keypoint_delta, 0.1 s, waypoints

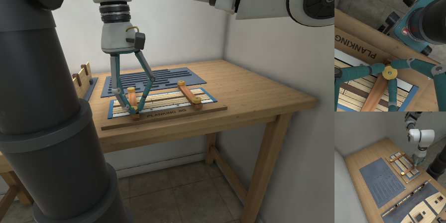R -104 207 401, 1 100 0, -98 1 -17, 19, tips 0 -17 199, 16 -2 198, -10 11 198. Base. Camera 1070, -3 49 87, 100 6 0

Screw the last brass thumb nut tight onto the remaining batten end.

R499499500484500498512499503t501509497i489500497m506490497
